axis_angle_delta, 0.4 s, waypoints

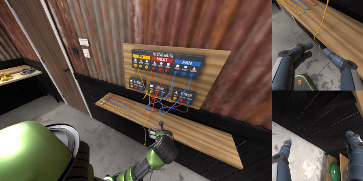R 382 -245 737, 85 -24 -47, 23 -63 74, 126, tips 0 -75 146, 12 74 147, -12 74 147. L 476 94 947, 49 58 -65, 70 -71 -11, 24, tips 0 21 145, 12 -20 147, -12 -20 146. Base. Head 27 34. Camera 109 40 1515, 73 38 -56, 46 -89 0

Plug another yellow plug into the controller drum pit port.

right position: 0.0 0.0 0.0; thumb: 0.0 0.0 0.0; index: 0.0 0.0 0.0; middle: 0.0 0.0 0.0
left position: -0.6 5.2 -10.2; rotation: -0.92 0.37 0.12 27.9; gripper: 2.4; thumb: 0.0 -0.1 0.0; index: 0.0 0.0 0.0; middle: 0.0 0.1 0.0
base: 0.0 0.0 0.0
